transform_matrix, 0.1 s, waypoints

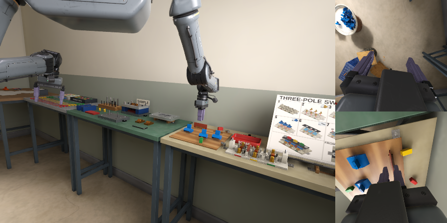R 509 -466 68, 0 0 -100, 82 -57 0, 18. L 314 358 177, 10 20 -97, 38 -91 -15, 94. Base. Camera -573 -210 334, 98 -4 -21, -3 -100 5
right matrix: 0.574 0.819 0.001 0.509 0.819 -0.574 0.002 -0.466 0.002 0.000 -1.000 0.068; gripper: 0.018
left matrix: 0.919 0.382 0.103 0.314 0.356 -0.912 0.204 0.358 0.172 -0.151 -0.973 0.177; gripper: 0.094
base: 0.000 0.000 0.000

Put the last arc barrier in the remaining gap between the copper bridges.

right matrix: 0.581 0.814 0.004 0.510 0.814 -0.581 -0.006 -0.468 -0.002 0.007 -1.000 0.062
